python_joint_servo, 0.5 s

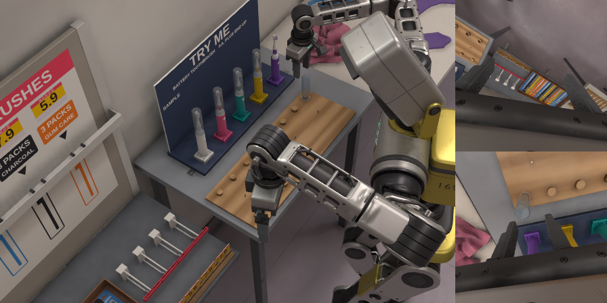R joints 84 83 -88 107 88 -86 45, 377 -419 147, 1 0 -100, 37 93 0, 44. L joints 11 138 16 100 143 -103 19, 292 340 476, 0 0 -100, 0 100 0, 110. Torso joints 425. Base. Camera 114 1000 1514, 23 -59 -77, -96 -27 -8
right.servo_j([1.462, 1.456, -1.528, 1.865, 1.537, -1.506, 0.788])
right.gripper.move(0.044)
left.servo_j([0.190, 2.405, 0.274, 1.741, 2.500, -1.805, 0.327])
left.gripper.move(0.110)
torso.move(0.425)
base.move(0.000, 0.000, 0.000)

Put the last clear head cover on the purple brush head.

right.servo_j([1.434, 1.508, -1.541, 1.889, 1.529, -1.470, 0.760])
